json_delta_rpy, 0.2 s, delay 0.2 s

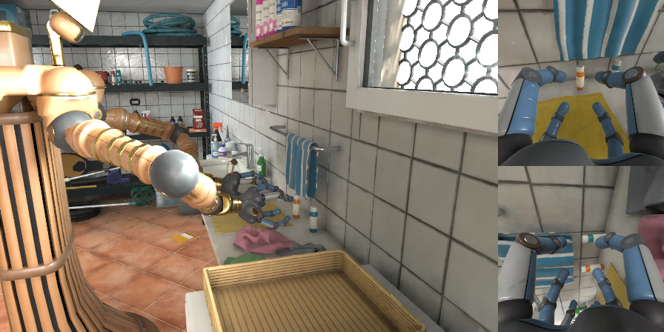R 756 -250 137, 98 9 -18, -19 69 -70, 80, tips 0 -50 179, 50 0 179, 0 50 179, -50 0 179. L 755 -37 121, 94 -26 -21, -5 -72 69, 79, tips 0 49 179, 50 0 179, 0 -49 179, -50 0 179. Base. Camera 264 -1393 611, 29 92 -25, 95 -31 -1

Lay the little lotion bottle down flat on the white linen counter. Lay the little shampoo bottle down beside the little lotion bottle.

{"right": {"position": {"x": 18.2, "y": 3.2, "z": -14.1}, "rotation": {"roll": 0.4, "pitch": 0.2, "yaw": 0.3}}, "left": {"position": {"x": 18.4, "y": -5.4, "z": -9.9}, "grip": 0.41}}
